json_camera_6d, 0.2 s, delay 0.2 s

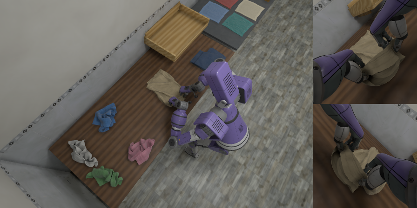R 237 -79 1685, -2 41 91, -95 -29 10, 2, tips 19 35 124, 25 54 126, 5 51 126, -12 48 122. L 154 3 1647, -2 41 91, 53 78 -34, 4, tips 16 -44 123, 20 -65 125, 3 -62 125, -12 -57 121. Base. Camera 1583, 2 -41 -91
{"right": {"position": [0.237, -0.079, 1.685], "rotation": [-0.305, 0.866, -0.397, -0.952, -0.288, 0.103], "gripper": 0.002, "thumb": [0.019, 0.035, 0.124], "index": [0.025, 0.054, 0.126], "middle": [0.005, 0.051, 0.126], "ring": [-0.012, 0.048, 0.122]}, "left": {"position": [0.154, 0.003, 1.647], "rotation": [0.847, -0.479, 0.230, 0.531, 0.776, -0.340], "gripper": 0.004, "thumb": [0.016, -0.044, 0.123], "index": [0.020, -0.065, 0.125], "middle": [0.003, -0.062, 0.125], "ring": [-0.012, -0.057, 0.121]}, "base": [0.000, 0.000, 0.000]}

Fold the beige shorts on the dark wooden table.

{"right": {"position": [0.214, -0.124, 1.638], "rotation": [-0.304, 0.866, -0.396, -0.952, -0.286, 0.105], "gripper": 0.000, "thumb": [0.020, 0.068, 0.109], "index": [0.019, 0.034, 0.117], "middle": [0.005, 0.039, 0.120], "ring": [-0.012, 0.048, 0.121]}, "left": {"position": [0.131, -0.042, 1.601], "rotation": [0.846, -0.480, 0.232, 0.533, 0.774, -0.341], "gripper": 0.000, "thumb": [0.019, -0.070, 0.109], "index": [0.020, -0.050, 0.120], "middle": [0.004, -0.053, 0.122], "ring": [-0.012, -0.055, 0.120]}, "base": [0.000, 0.000, 0.000]}
